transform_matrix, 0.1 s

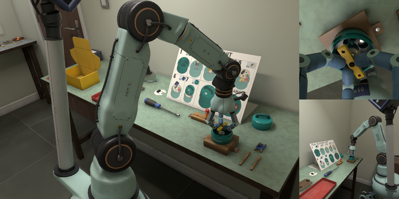R 363 -142 81, 0 3 -100, -86 -51 -2, 12, tips 0 -14 132, 15 8 132, -10 4 131. Base. Camera -364 -526 687, 60 63 -50, 68 -73 -10
matrix: 0.510 -0.860 0.001 0.363 -0.860 -0.510 0.029 -0.142 -0.025 -0.015 -1.000 0.081; gripper: 0.012; thumb: 0.000 -0.014 0.132; index: 0.015 0.008 0.132; middle: -0.010 0.004 0.131
base: 0.000 0.000 0.000

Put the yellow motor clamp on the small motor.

matrix: 0.511 -0.860 0.001 0.362 -0.859 -0.511 0.035 -0.142 -0.030 -0.019 -0.999 0.079; gripper: 0.000; thumb: 0.000 -0.012 0.131; index: 0.010 0.006 0.130; middle: -0.007 0.005 0.129
